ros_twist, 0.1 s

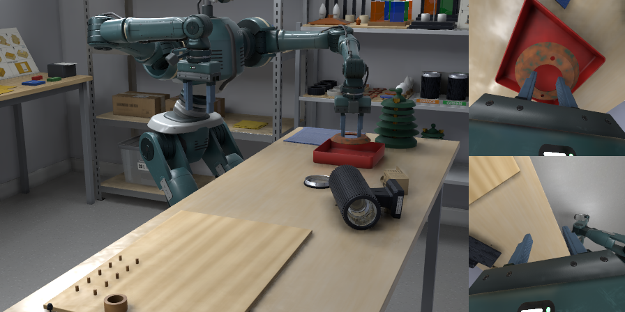R 444 -408 988, 0 0 -100, -99 -17 0, 61. L 534 153 834, -1 0 -100, 76 65 -1, 39. Base. Camera 1691 -1503 1311, -69 67 -27, 70 71 -1

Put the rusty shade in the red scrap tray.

right_twist: {linear: {x: 0.000, y: 0.000, z: 0.000}, angular: {x: 0.00, y: 0.00, z: 0.00}}
right_gripper: {position: 0.061}
left_twist: {linear: {x: 0.003, y: 0.003, z: -0.142}, angular: {x: 0.00, y: 0.00, z: 0.00}}
left_gripper: {position: 0.043}
cmd_vel: {linear: {x: 0.000, y: 0.000}, angular: {z: 0.00}}
